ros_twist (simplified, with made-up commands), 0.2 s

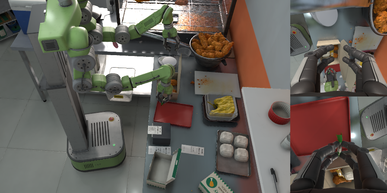R 511 -182 76, 0 0 -100, -88 47 0, 1, tips 19 -4 148, 18 13 148, -18 9 148, -18 -8 148. L 621 112 238, 19 -20 -96, 94 -25 24, 23, tips 18 19 146, 18 -19 147, -18 -19 146, -18 19 147. Base. Camera 225 -1218 1391, 10 63 -77, 99 -16 -1

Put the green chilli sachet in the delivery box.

right_twist: {linear: {x: 0.000, y: 0.000, z: 0.000}, angular: {x: 0.00, y: 0.00, z: 0.00}}
right_gripper: {position: 0.000}
right_thumb: {thumb_x: 0.000, thumb_y: 0.000, thumb_z: 0.000}
right_index: {index_x: 0.000, index_y: 0.000, index_z: 0.000}
right_middle: {middle_x: 0.000, middle_y: 0.000, middle_z: 0.000}
right_ring: {ring_x: 0.000, ring_y: 0.000, ring_z: 0.000}
left_twist: {linear: {x: 0.000, y: 0.000, z: 0.000}, angular: {x: 0.00, y: 0.00, z: 0.00}}
left_gripper: {position: 0.023}
left_thumb: {thumb_x: 0.000, thumb_y: 0.000, thumb_z: 0.000}
left_index: {index_x: 0.000, index_y: 0.000, index_z: 0.000}
left_middle: {middle_x: 0.000, middle_y: 0.000, middle_z: 0.000}
left_ring: {ring_x: 0.000, ring_y: 0.000, ring_z: 0.000}
cmd_vel: {linear: {x: 0.000, y: 0.000}, angular: {z: 0.00}}
